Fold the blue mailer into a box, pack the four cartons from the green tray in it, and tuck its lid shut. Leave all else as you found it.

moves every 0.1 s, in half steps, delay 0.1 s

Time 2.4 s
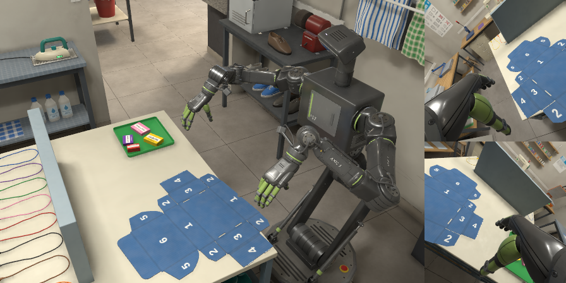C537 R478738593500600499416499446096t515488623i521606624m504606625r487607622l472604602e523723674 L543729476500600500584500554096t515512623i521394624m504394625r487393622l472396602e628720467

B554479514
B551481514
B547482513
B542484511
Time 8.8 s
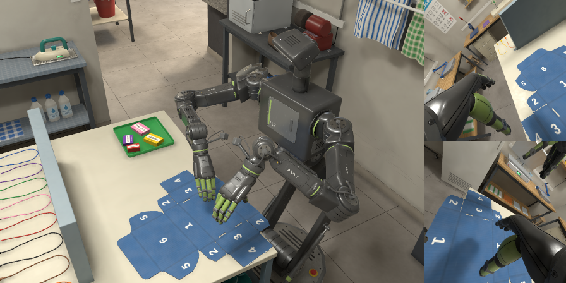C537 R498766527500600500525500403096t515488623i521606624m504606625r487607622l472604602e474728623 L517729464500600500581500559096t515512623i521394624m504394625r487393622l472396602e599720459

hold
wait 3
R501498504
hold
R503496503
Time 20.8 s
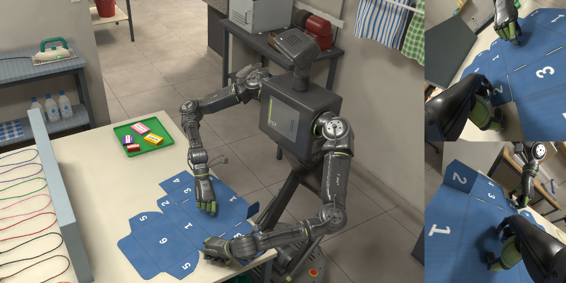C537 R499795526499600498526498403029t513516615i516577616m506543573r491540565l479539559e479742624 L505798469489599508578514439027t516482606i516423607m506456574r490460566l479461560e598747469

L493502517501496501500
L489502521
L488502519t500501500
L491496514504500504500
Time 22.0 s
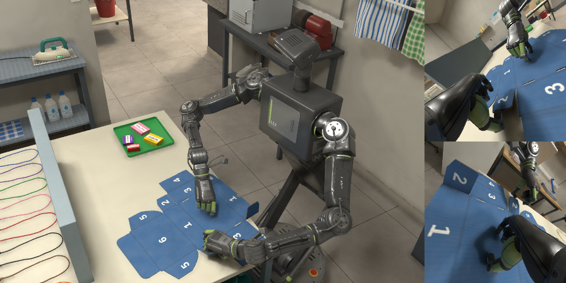C537 R498795526499600498526499403032t514513615i516576616m506543573r491540565l479539559e478742625 L502788473463589527571546447028t515482606i516423607m506456574r490460566l479461560e604753471

L483470529513500515500
L478476533508500509500e497504503
L474482537t502500500
L471490542
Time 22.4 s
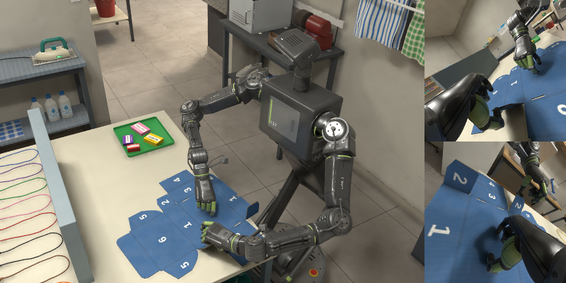C537 R498795526499600498526499403032t513514615i516577616m506543573r491540565l479539559e478742625 L497780478456584532568554450024t516479605i516423607m506456574r490460566l479461560e603753471

L466496549t502503501
L463510549t502504502
L465522548t502507502
L466520543t501505501
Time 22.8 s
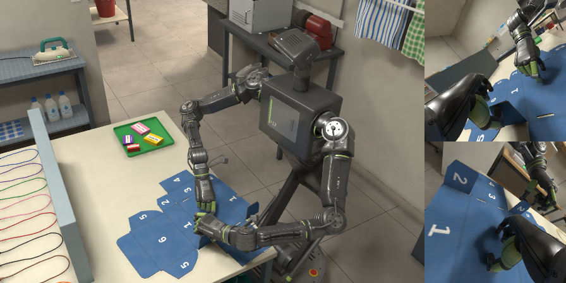C537 R498795526499600498526499403031t514514615i516577616m506543573r491540565l479539559e478742624 L491781487457584532568554450027t518482606i516423607m506456574r490460566l479461560e598755474

L472520538501500501500t500503501
L474526534
L476530530t499501500
L480532523t498500500
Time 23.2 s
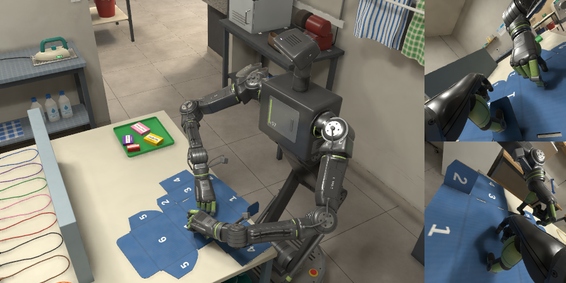C537 R498795526499600498526499403031t514514615i516577616m506543573r491540565l479539559e478742624 L484788495456584533567554450030t517485607i516423607m506456574r490460566l479461560e593758478

L486532518e487508512
L492522509t499499499
L496512504t499499499
Lt499498499
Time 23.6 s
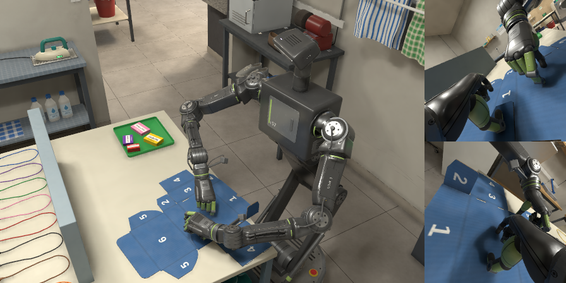C537 R498795526499600498526499403031t514514615i516577616m506543573r491540565l479539559e478742624 L483791497456584532568554450029t516484607i516423607m506456574r490460566l479461560e591759480

L500506503
hold
L500502500
L508486491
L517464480
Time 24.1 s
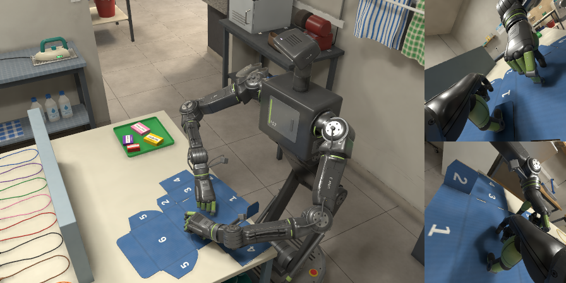C537 R498795526499600498526499403031t514514615i516577616m506543573r491540565l479539559e478742624 L483791496457584532568554450028t516483606i516423607m506456574r490460566l479461560e592759479

L529440463499500499500
L543428449495500494500t501500500
L554434441492500488500
L563454438487500482500
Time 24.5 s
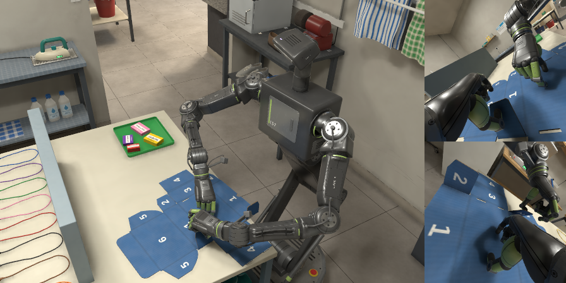C537 R498795526499600498526499403031t514514615i516577616m506543573r491540565l479539559e478742624 L491779488459586530569550449028t516482606i516423607m506456574r490460566l479461560e599751471

L576484450487498479500e557456465
L588512464488498481500e572468473
L593530475490498482500
L593536481488496484500
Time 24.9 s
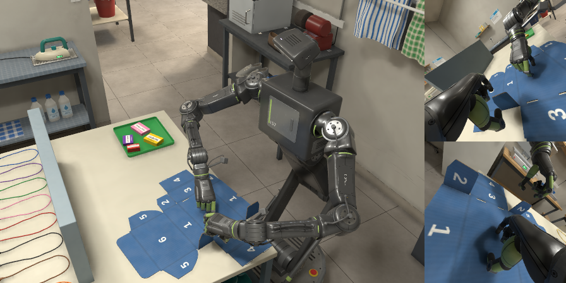C537 R498795526499600498526499403032t514514615i516577616m506543573r491540565l479539559e478742624 L508778477471594521576535446028t516482606i516423607m506456574r490460566l479461560e614744465

L594536483488496484500
L593538484490496482500
L587542484491496484500
L577544487491496487500
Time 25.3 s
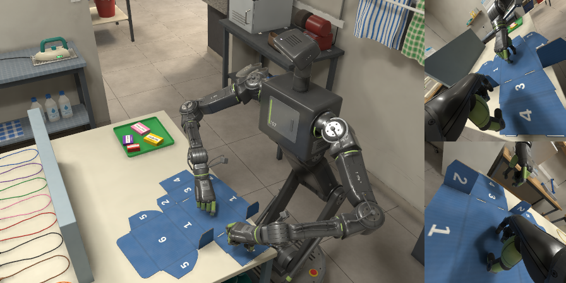C537 R498795526499600498526499403032t514514615i516577616m506543573r491540565l479539559e478742624 L530786473483598512582521446028t516482606i516423607m506456574r490460566l479461560e631739465

L551542492495498491500
L524540497497500494500
L507540499
L500534500
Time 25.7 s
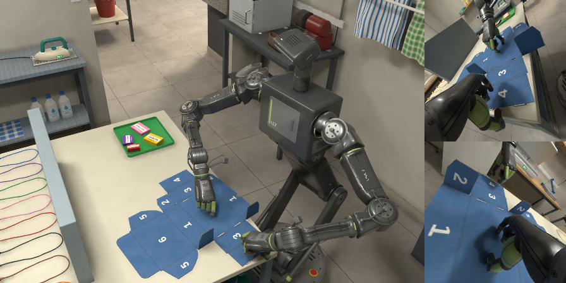C537 R498795526499600498526499403032t514514615i516577616m506543573r491540565l479539559e478742624 L540795471488599508583514446028t516482606i516423607m506456574r490460566l479461560e635739466

L499520501
hold
hold
Lt500502501
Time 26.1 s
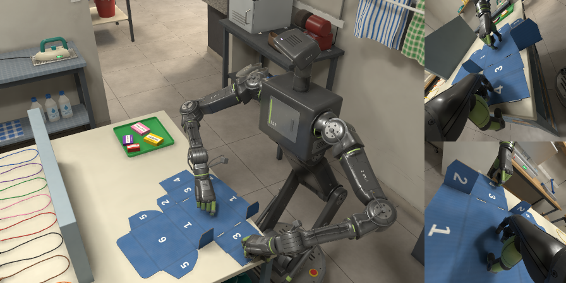C537 R498795527499600498526499403031t513514615i516577616m506543573r491540565l479539559e478742624 L540798471488599507583514446027t516482606i516423607m506456574r490460566l479461560e635740466

L494508503
L488506508
L481504515501504501500
L476504521t499500500
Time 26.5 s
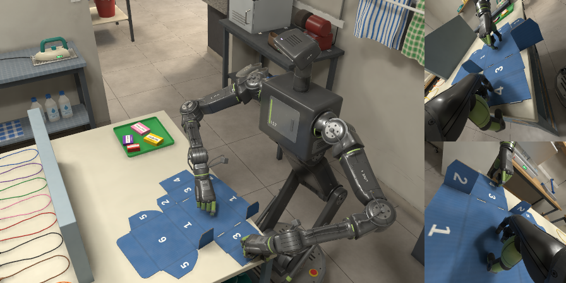C537 R498795526499600498526499403031t513514615i516577616m506543573r491540565l479539559e478742624 L538798472488599507583514446029t516483607i516423607m506456574r490460566l479461560e633741466

L479504521e486504499
L488498516504500504500
L491490514509500510500
L491484511512500516500t501497499
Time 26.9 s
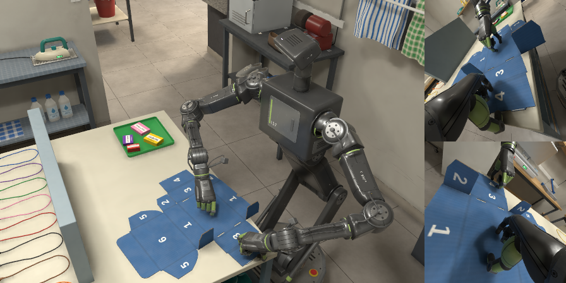C537 R499795526499600498526499403032t513513615i516576616m506543573r491540565l479539559e478742624 L536797474484598510582519446032t514486608i516423607m506456574r490460566l479461560e633741466

L491478511513500521500t502496498
L489470512514500522500t502495497
L488466516516500521500t502494497
L485468519512500516500t502493497
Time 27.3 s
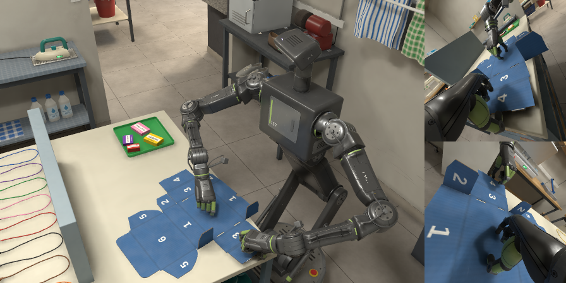C537 R498795527499600499525499403035t512510615i516576616m506543573r491540565l479539559e478742625 L535792475472594518578534448030t515484607i516423607m506456574r490460566l479461560e637742467

L485470519511500512500
L483474520507500507500t502496498
L485482519
L499494501499500496500
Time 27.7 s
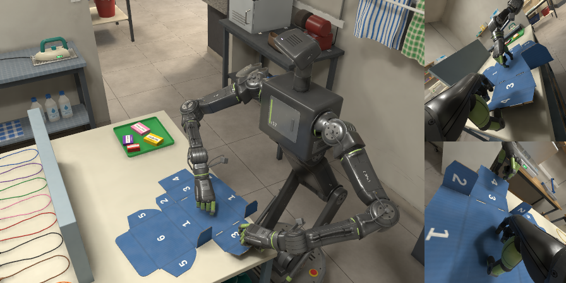C537 R498795527498600499525499403037t511508615i516576616m506543573r491540565l479539559e478742625 L534786477467592522576540449026t516480605i516423607m506456574r490460566l479461560e638741467

L515508478494500487500
L519528470487500479500t500501500
L517546477484500476500t499503501
L508550488484500476500
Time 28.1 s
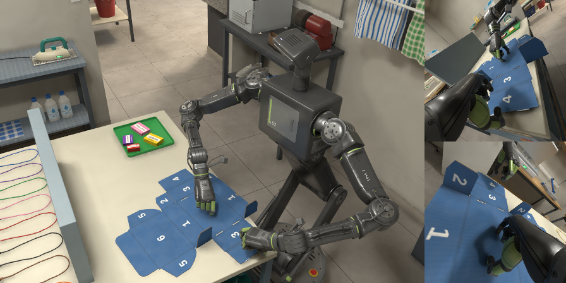C537 R498795527499600499526499403036t512509615i516577616m506543573r491540565l479539559e478742625 L537792472480597514580525446025t517480605i516423607m506456574r490460566l479461560e636740466

L502542496485500481500t499503501
L496524504491500490500
L492510509
L489502512e492498497
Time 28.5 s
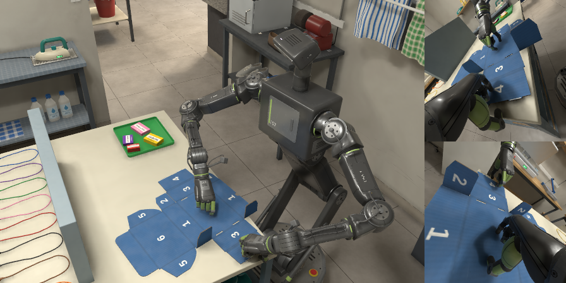C537 R498795527499600499526499403037t512509615i516577616m506543573r491540565l479539559e478742624 L537798472488599507582514445028t516483606i516423607m506456574r490460566l479461560e633741466

R505528506 L489500515
L491494511504500504500
L494486508509500510500
L495474507512500516500
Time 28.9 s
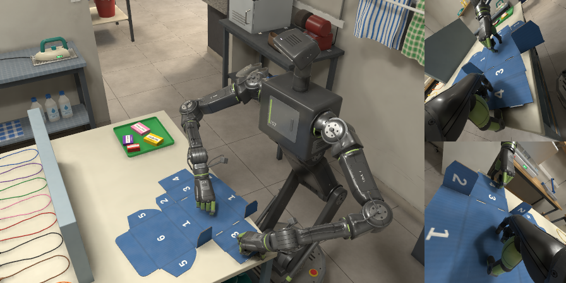C537 R498795527499600499526499403037t512508615i516577616m506543573r491540565l479539559e478742624 L535796475483598511581520446028t516483607i516423607m506456574r490460566l479461560e633741466

L494466508514500522500
L491456511517500525500
L488448516518500527500
L482442524517500525500t501498499
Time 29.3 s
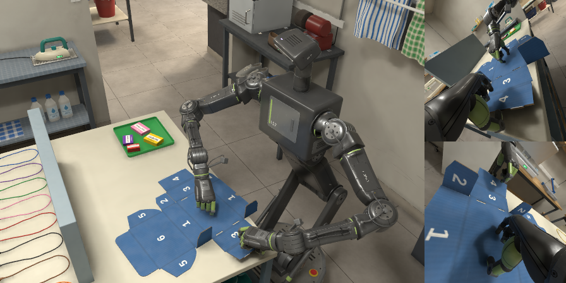C537 R498795527498600499526499403037t511508615i516576616m506543573r491540565l479539559e478742624 L534786477466591522576541449029t516484607i516423607m506456574r490460566l479461560e637741467

L476440533516500524500
L468440539515500519500t501498499
L465442542509500513500
L462448547504498507500e482496492
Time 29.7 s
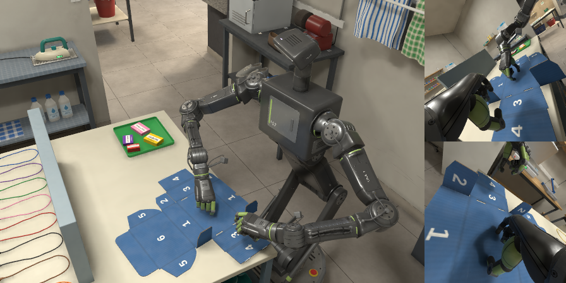C537 R498795527499600499526499403037t511508615i516577616m506543573r491540565l479539559e478742624 L527774485456585530570553453027t517482606i516423607m506456574r490460566l479461560e637743468

L460458552503500503500t500501500e471494488
L456466553
L456472553
L459482550
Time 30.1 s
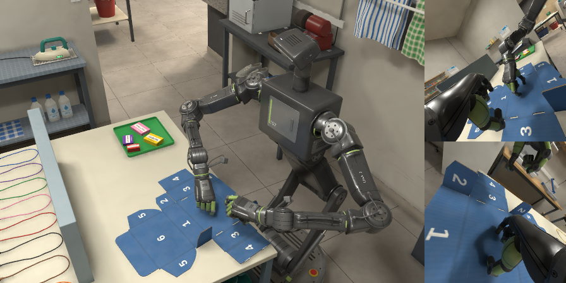C537 R498795527499600499526499403037t511508615i516577616m506543573r491540565l479539559e478742624 L518767496455584531570554453028t517482606i516423607m506456574r490460566l479461560e629743466

L462488547
L468494542
L477496531
L501488499
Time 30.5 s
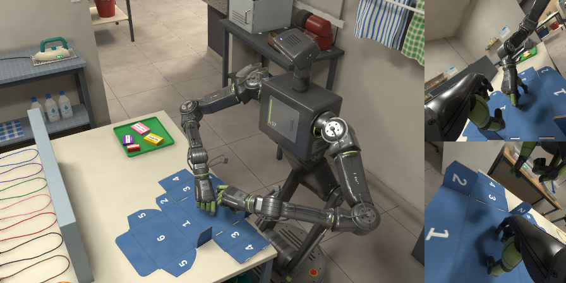C537 R498795527499600499526499403037t511508615i516577616m506543573r491540565l479539559e478742624 L511765505455584531570554453028t517482606i516423607m506456574r490460566l479461560e622744465

L527476465
L547486439
R505524506t502501501r499500501 L556500428500500500500e559476500
R505504506t503501503i499509503m500500501 L558500424497500497500
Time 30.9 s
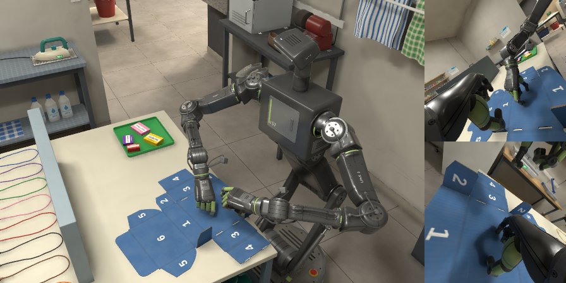C537 R498795527499600499526500403037t511509615i515577616m506543573r490540565l478539559e478742624 L522763492455584530570554453028t517482606i516423607m506456574r490460566l479461560e631740465

R505480509t503502502i499505498l500500501e494484505 L552486432496500493500t499505504i499495506
R499452520t503506492i500501493r500500501 L530456462491500484500t498509510i499495509
R494432538499496499500t502505491m500500501 L504434502484500476500
R490454570495490497500t501504492i501497494 L475462547480496472500i500496505
